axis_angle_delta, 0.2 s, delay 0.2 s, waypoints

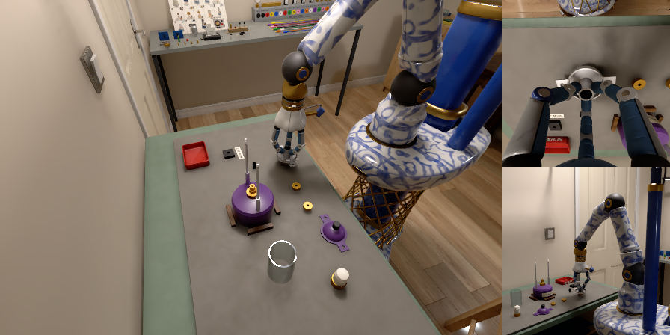R 420 -108 78, 1 -1 -100, 70 71 0, 17, tips 0 -17 146, 15 8 146, -14 8 146. Base. Camera 804 342 567, -35 -62 -70, -86 51 -2

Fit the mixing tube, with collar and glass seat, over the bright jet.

position: 1.4 0.4 8.0; gripper: 0.3; thumb: 0.0 1.7 -0.9; index: -2.1 -1.2 -1.3; middle: 2.1 -1.2 -1.3
base: 0.0 0.0 0.0
